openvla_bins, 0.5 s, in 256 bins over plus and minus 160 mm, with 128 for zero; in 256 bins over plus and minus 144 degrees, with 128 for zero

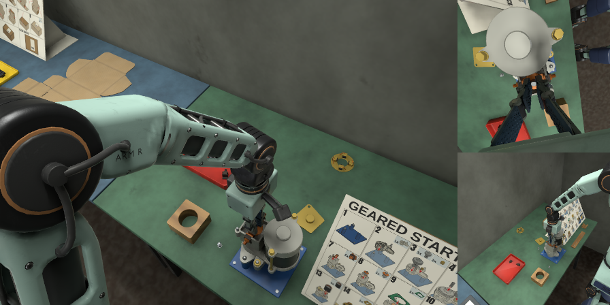R 60 164 761, 9 61 79, -58 68 -46, 11. Base. Camera 1719, -10 -61 -79

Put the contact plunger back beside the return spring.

128 128 128 128 128 128 48 128 128 128
